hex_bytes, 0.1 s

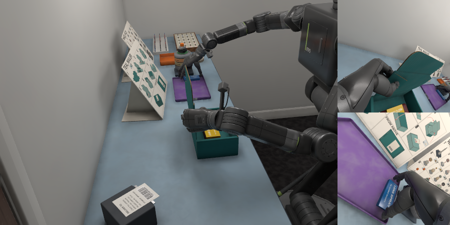R 71 686 1661, -2 98 20, -100 0 -10, 96, tips 15 -11 123, 24 104 125, 6 105 126, -10 40 66, -22 39 60. L 41 537 966, -3 37 93, 100 -3 4, 1, tips 17 -36 122, 20 -52 125, 5 -52 123, -11 -53 119, -28 -54 108. Base. Camera 1617, -4 48 87, 100 8 0

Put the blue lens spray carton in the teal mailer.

8007F780D800800800000800800800800800800800800800800800800800800800800800800800800800FFF800800800800800800800800800800800800800800800800800800
